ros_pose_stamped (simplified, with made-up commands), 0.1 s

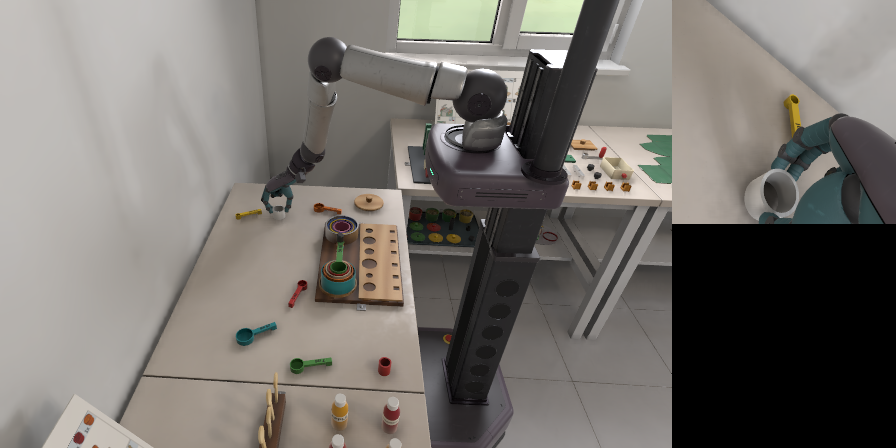R 570 -216 36, 0 0 -100, 100 0 0, 33, tips 15 23 124, 24 72 125, 7 71 125, -10 40 62, -21 40 56. Base. Camera 348 966 845, 2 -81 -59, -100 -4 2
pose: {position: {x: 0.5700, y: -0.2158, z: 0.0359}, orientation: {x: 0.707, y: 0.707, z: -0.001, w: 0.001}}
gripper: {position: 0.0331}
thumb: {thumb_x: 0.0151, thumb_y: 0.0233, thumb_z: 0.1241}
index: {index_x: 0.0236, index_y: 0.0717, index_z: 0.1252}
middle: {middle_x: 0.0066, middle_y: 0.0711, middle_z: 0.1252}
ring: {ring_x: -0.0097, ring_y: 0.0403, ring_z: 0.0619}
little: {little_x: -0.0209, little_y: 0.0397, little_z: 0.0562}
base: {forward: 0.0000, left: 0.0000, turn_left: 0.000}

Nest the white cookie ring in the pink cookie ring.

pose: {position: {x: 0.5504, y: -0.2067, z: 0.0687}, orientation: {x: 0.707, y: 0.707, z: -0.001, w: 0.000}}
gripper: {position: 0.0182}
thumb: {thumb_x: 0.0161, thumb_y: 0.0352, thumb_z: 0.1222}
index: {index_x: 0.0226, index_y: 0.0641, index_z: 0.1242}
middle: {middle_x: 0.0060, middle_y: 0.0640, middle_z: 0.1235}
ring: {ring_x: -0.0097, ring_y: 0.0403, ring_z: 0.0589}
little: {little_x: -0.0209, little_y: 0.0396, little_z: 0.0548}
base: {forward: -0.0001, left: 0.0001, turn_left: 0.000}
